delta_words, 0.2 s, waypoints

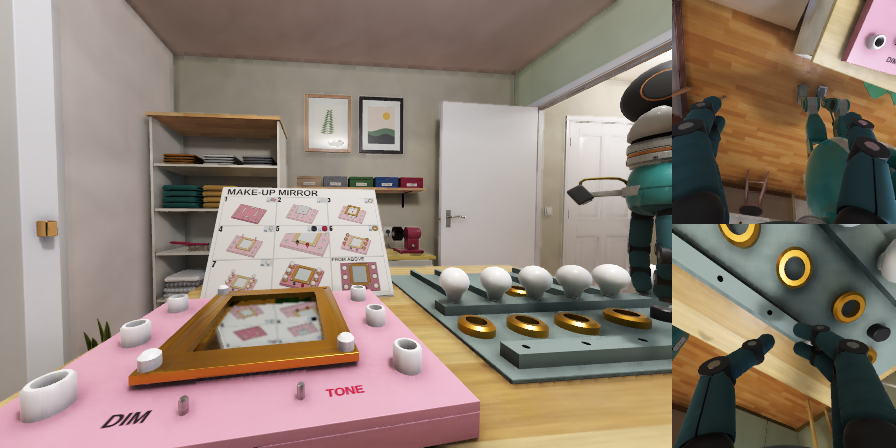R 403 83 275, 0 100 -1, 72 0 70, 20, tips 0 -19 145, 12 18 147, -12 18 146. L -358 -44 14, 0 100 0, 94 0 34, 126, tips 0 75 145, 12 -74 147, -12 -74 147. Base. Head -20 2. Camera 174, 0 3 100, 100 0 0

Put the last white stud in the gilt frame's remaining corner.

R right 38 down 13 away 1 ccw 1 close 1t500500500i500500500m500500500 L right 0 B500500500
